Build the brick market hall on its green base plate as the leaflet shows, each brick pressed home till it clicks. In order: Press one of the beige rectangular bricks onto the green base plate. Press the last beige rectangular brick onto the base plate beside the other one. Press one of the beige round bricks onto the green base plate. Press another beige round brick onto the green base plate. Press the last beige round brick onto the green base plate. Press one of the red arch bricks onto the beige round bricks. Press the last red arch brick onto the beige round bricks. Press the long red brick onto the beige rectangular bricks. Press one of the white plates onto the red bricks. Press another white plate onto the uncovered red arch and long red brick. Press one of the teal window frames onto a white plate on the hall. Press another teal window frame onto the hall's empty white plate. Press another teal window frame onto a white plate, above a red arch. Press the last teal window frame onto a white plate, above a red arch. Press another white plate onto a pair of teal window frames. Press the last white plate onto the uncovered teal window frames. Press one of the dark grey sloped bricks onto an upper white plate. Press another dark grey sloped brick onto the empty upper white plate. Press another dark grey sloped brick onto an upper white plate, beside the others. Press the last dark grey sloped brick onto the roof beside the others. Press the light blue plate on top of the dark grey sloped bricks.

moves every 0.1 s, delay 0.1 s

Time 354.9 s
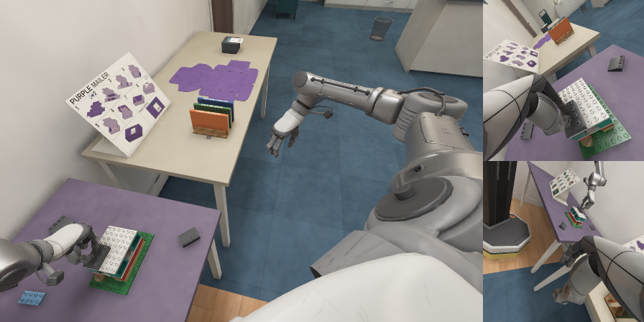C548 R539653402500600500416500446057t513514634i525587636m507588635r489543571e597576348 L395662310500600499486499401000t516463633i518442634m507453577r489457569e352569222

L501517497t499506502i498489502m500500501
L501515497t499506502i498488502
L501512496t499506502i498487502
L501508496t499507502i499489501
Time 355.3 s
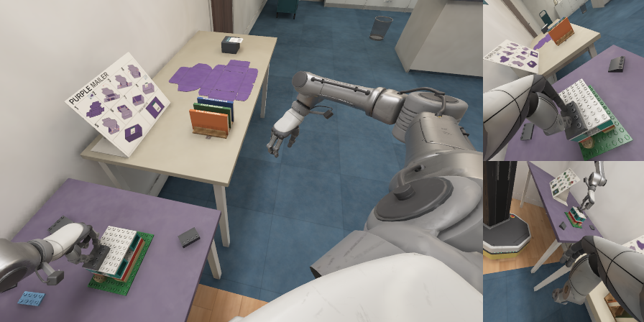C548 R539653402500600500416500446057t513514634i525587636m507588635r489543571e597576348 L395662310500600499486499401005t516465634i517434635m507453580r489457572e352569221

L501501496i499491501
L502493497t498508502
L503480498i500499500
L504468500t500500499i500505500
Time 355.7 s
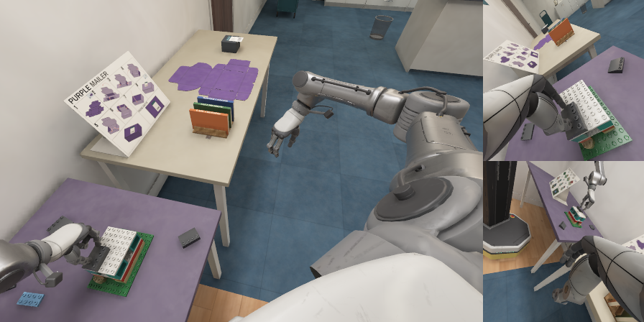C548 R539653401500600500416500446057t513514634i525587636m507588635r489543571e599575346 L396660309500600499487499401016t515471636i516425636m507453580r489457572e353568219

L506460502501500500500t501496499
L507454505i500505500e497474504
L509451505i500503499e497470505
L509450505
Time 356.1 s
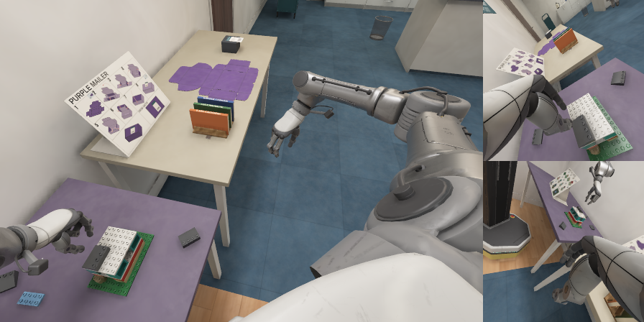C548 R539653402500600500416500446057t513514634i525587636m507588635r489543571e599575347 L399642311500600501487501401011t515469635i516430636m507453580r489457572e351559219

L509449506
L509449505
L509452505
L508459504
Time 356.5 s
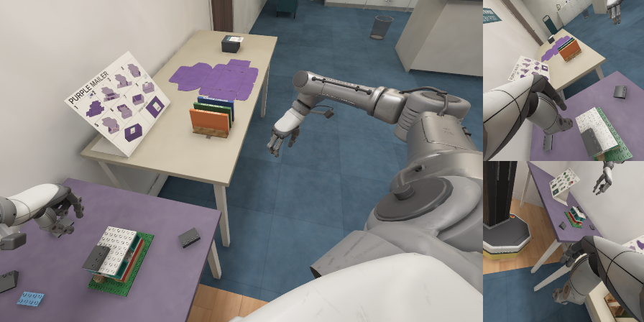C548 R539653402500600500416500446057t513514634i525587636m507588635r489543571e599575346 L403620314500600501487501401010t515468635i516431635m507453580r489457572e350547220

L505469503
L503480501
L502490500
L501496499
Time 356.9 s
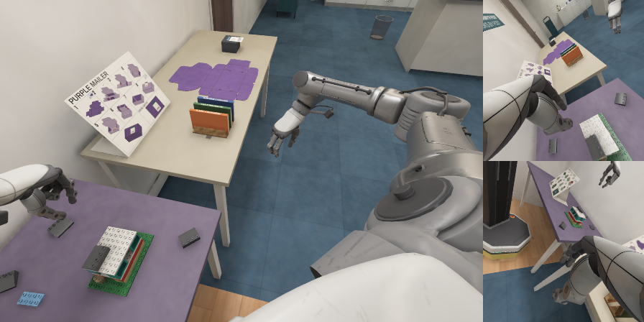C548 R539653402500600500416500446057t513514634i525587636m507588635r489543571e599575346 L405608315500600500487500401010t515468635i516431635m507453580r489457572e351540221

hold
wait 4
L499500498
hold
hold
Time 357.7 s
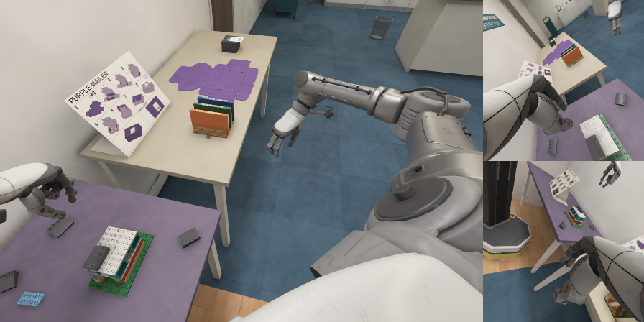C548 R539653401500600500416500446057t513514634i525587636m507588635r489543571e599575346 L405608315500600500487500401010t515468635i516431635m507453580r489457572e351540221

hold
B500499502
B501498508
B503496518
B504493528
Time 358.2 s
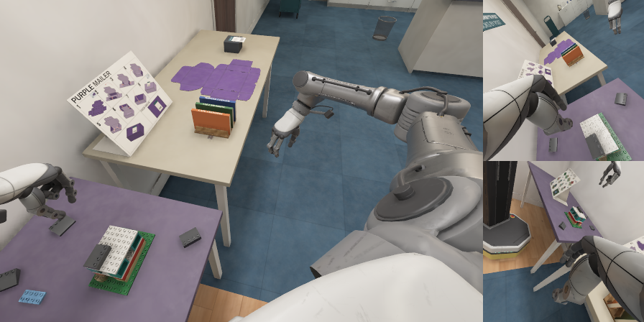C548 R539653402500600500416499446057t513514634i525587636m507588635r489543571e599575346 L405608315500600500487501401010t515468635i516431635m507453580r489457572e350540222

B505491537
B506489545
B508487553
B509485560
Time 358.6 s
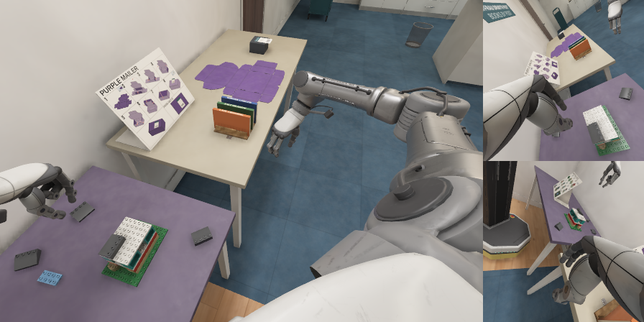C548 R539653402500600500416499446057t513514634i525587636m507588635r489543571e601575344 L405608315500600500487500401010t515468635i516431635m507453580r489457572e350540223

B510484567
B510483572
B511482576
B512481579
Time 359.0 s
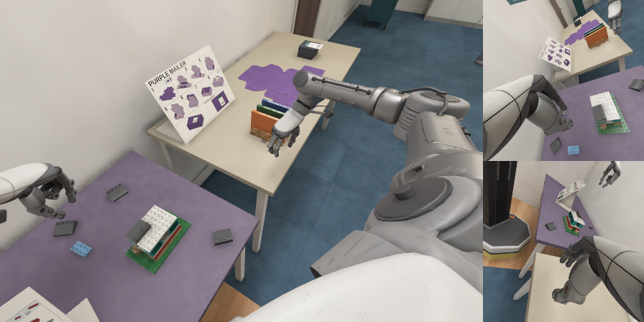C548 R539653402500600500416499446057t513514634i525587636m507588635r489543571e601575343 L405608315500600500487500401010t515468635i516431635m507453580r489457572e350540224

B512480581
B512480581
B512481581
B512481580
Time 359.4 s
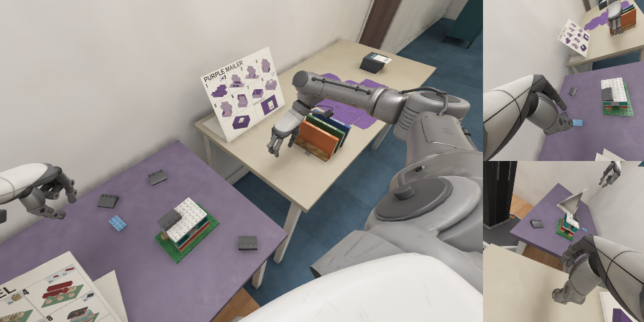C548 R539653402500600500416499446057t513514634i525587636m507588635r489543571e602575343 L405608315500600500487501401010t515468635i516431635m507453580r489457572e350540224

B511481578
B511482574
B510484568
B509485562
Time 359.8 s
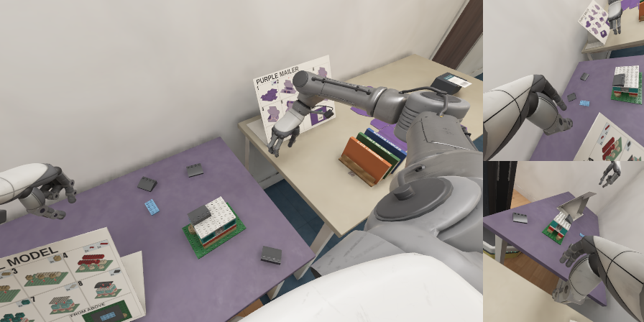C548 R539653401500600500416500446057t513514634i525587636m507588635r489543571e601575343 L405608315500600501487501401010t515468635i516431635m507453580r489457572e350540224

B508487556
B507488548
B506490540
B504492531
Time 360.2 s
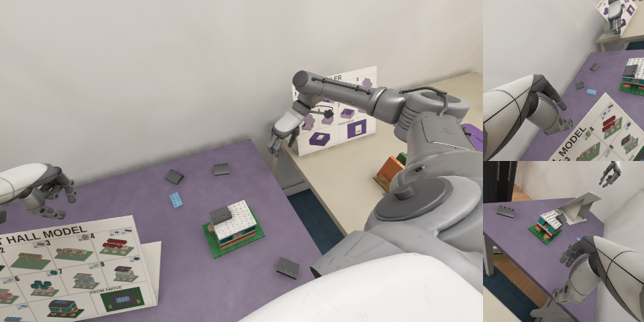C548 R539653401500600500416500446057t513514634i525587636m507588635r489543571e600575344 L405608315501600501487501401010t515468635i516431635m507453580r489457572e351540222

B503495522
B501497512
hold
hold
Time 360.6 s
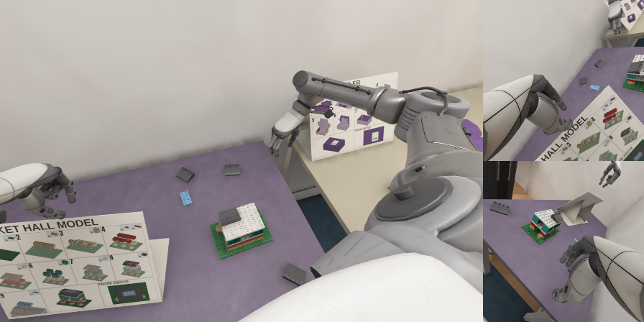C548 R539653401500600500416500446057t513514634i525587636m507588635r489543571e599575346 L405608315500600500487501401010t515468635i516431635m507453580r489457572e351540221

hold
hold
hold
Rt500499500i500501500
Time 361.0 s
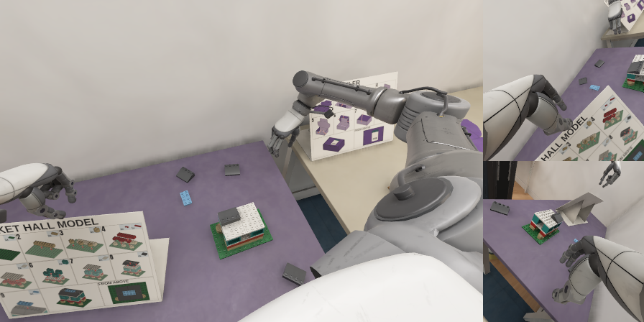C548 R539653402500600500416500446057t513514634i525587636m507588635r489543571e599575346 L405608315500600500487501401010t515468635i516431635m507453580r489457572e351540221

Rt499495501i498507501m499489496
Rt498487501i495516501m499472481
Rt497480500i494521500m500464461
Rt497481498i493515498m501473455
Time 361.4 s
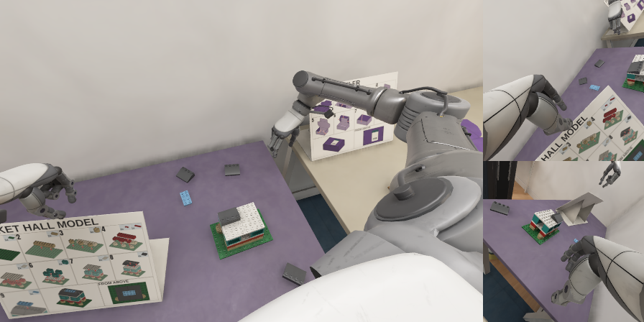C548 R539653402500600500416500446061t511506635i522599637m506568624r489543571e599575346 L405608315500600500487501401010t515468635i516431635m507453580r489457572e351540221

Ri495509498m501486469
Ri497504499m501496487
Rm500498493
Rm500500495
